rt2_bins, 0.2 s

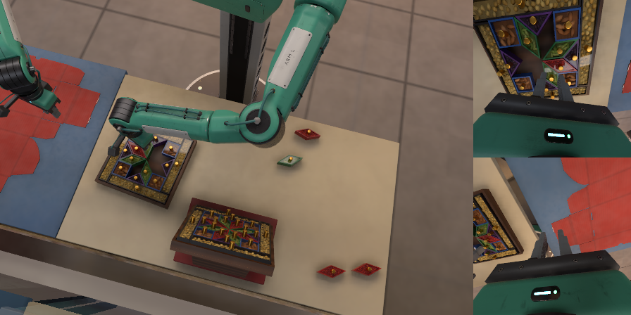R 532 -407 152, 0 0 -100, -8 -100 -1, 24. L 508 -134 83, 1 0 -100, -28 -96 0, 24. Base. Camera 806 246 1139, -33 -7 -94, -35 93 5

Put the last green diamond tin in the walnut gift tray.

0 128 128 128 128 128 128 200 116 165 131 128 128 128 200 128 128 128
